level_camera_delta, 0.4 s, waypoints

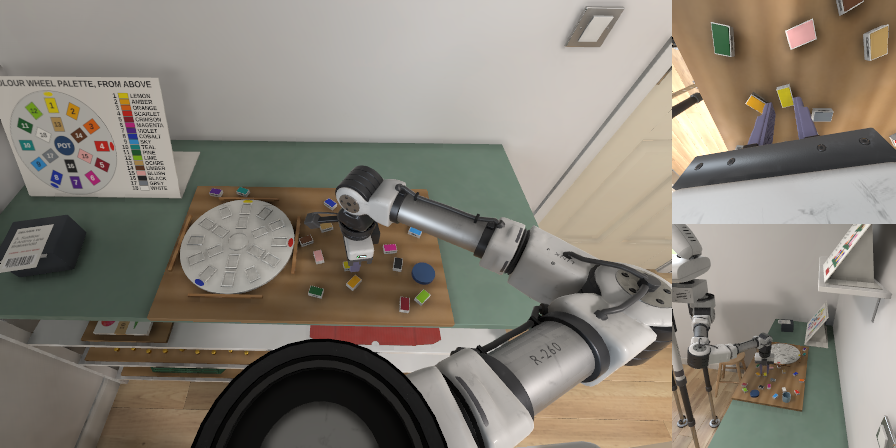R 38 615 363, -1 100 0, -14 0 99, 27. Base. Head -7 53. Camera 667, 0 80 60, 100 0 0

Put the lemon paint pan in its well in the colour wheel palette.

R495515504500496500500
